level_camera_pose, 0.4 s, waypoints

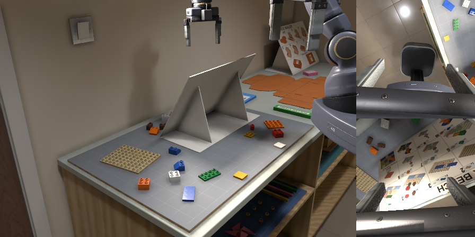R 87 232 1263, 2 99 -11, 93 2 38, 110. L 224 123 677, 0 100 0, -32 0 95, 110. Base. Camera 577, -1 39 92, 100 3 0
R522558566502599489593502538110 L556531419500600500468500595110 B500500500

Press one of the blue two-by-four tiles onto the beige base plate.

R527570606500600495595498467110
